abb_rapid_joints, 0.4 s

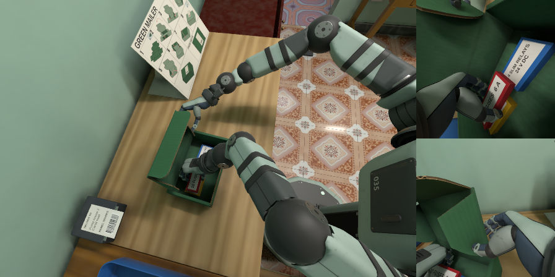R joints 102 36 43 76 -20 -14 -1, 650 -100 923, 0 91 -42, 100 0 0, 31, tips 12 17 104, 17 62 106, 4 59 105, -11 60 102. L joints 111 -13 44 72 61 5 -11, 591 32 832, 1 33 -95, -100 0 -1, 38, tips 12 -7 105, 17 -57 105, 4 -58 104, -11 -54 101. Torso joints 657. Base. Camera 450 150 1510, 18 -36 -92, -95 -29 -7
T_ROB_R: MoveAbsJ [102.1,36.3,43.5,76.1,-20.3,-13.9,-0.7], vmax, fine, tool0;
T_ROB_R: g_MoveTo 30.9;
T_ROB_R: Set_thumb [11.9,17.2,104.4];
T_ROB_R: Set_index [17.5,62.2,105.6];
T_ROB_R: Set_middle [3.6,59.2,105.3];
T_ROB_R: Set_ring [-10.6,59.9,102.1];
T_ROB_L: MoveAbsJ [111.0,-12.7,44.3,71.6,60.8,4.8,-10.7], vmax, fine, tool0;
T_ROB_L: g_MoveTo 37.9;
T_ROB_L: Set_thumb [12.4,-7.2,104.5];
T_ROB_L: Set_index [17.4,-57.3,105.1];
T_ROB_L: Set_middle [3.6,-58.1,104.4];
T_ROB_L: Set_ring [-11.0,-53.9,100.9];
Set_torso [657.1];
Set_base [0.0,0.0,0.0];

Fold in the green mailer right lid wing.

T_ROB_R: MoveAbsJ [101.0,33.7,44.5,73.4,-19.8,-13.6,0.5], vmax, fine, tool0;
T_ROB_R: g_MoveTo 24.0;
T_ROB_R: Set_thumb [13.0,15.7,104.4];
T_ROB_R: Set_index [17.5,52.3,105.6];
T_ROB_R: Set_middle [3.6,51.2,105.4];
T_ROB_R: Set_ring [-10.6,51.8,102.1];
T_ROB_L: MoveAbsJ [109.8,-12.5,43.8,71.7,59.6,5.4,-10.8], vmax, fine, tool0;
T_ROB_L: g_MoveTo 23.2;
T_ROB_L: Set_thumb [13.5,-20.5,104.1];
T_ROB_L: Set_index [17.3,-51.5,103.9];
T_ROB_L: Set_middle [3.6,-56.3,104.3];
T_ROB_L: Set_ring [-10.1,-54.7,102.0];
Set_torso [656.3];
Set_base [0.1,0.0,0.0];
